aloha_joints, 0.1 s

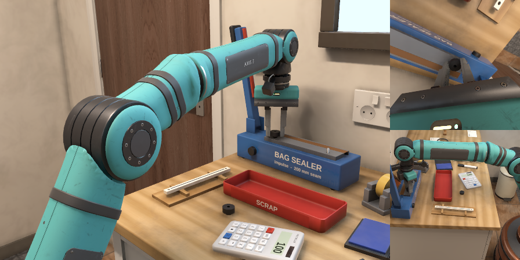R joints -29 29 56 0 94 -27, 829 419 98, 0 0 -100, -82 57 0, 25. Base. Camera 246 -423 417, 37 88 -29, 92 -39 -4
[-0.498, 0.505, 0.984, 0.003, 1.646, -0.467, 0.23, 0.000, 0.000, 0.000]

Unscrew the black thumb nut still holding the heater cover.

[-0.498, 0.505, 0.984, 0.003, 1.648, -0.285, 0.37, 0.000, 0.000, 0.000]
